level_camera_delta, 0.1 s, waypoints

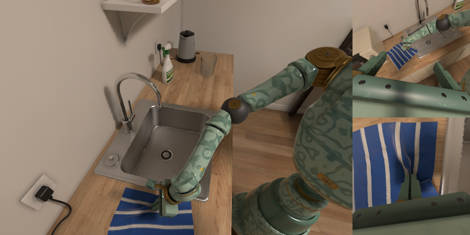R -73 678 201, -51 86 -4, -7 0 100, 2. L 356 215 84, -73 55 41, 67 41 62, 110. Camera 1605, 0 71 70, 100 -1 0

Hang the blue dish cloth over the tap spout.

R498495500500500500501 L499500500
